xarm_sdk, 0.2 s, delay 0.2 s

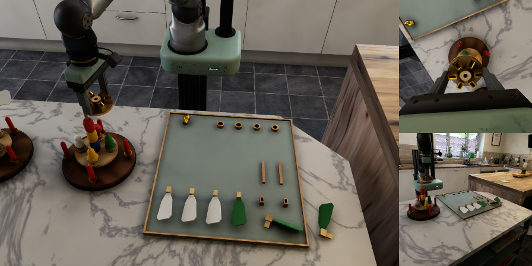R 642 -162 1111, 0 1 -100, 97 -25 0, 74. Base. Camera 1302 162 1699, -69 -6 -72, -9 100 0
arm.set_servo_cartesian([642.2, -161.7, 1110.5, -179.8, -0.4, 75.5])
arm.set_gripper_position(569)
base.move(0.0, 0.0, 0.0)

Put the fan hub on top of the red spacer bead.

arm.set_servo_cartesian([646.4, -200.9, 1104.4, -179.9, -0.1, 82.9])
arm.set_gripper_position(491)
base.move(0.0, -0.1, 0.0)
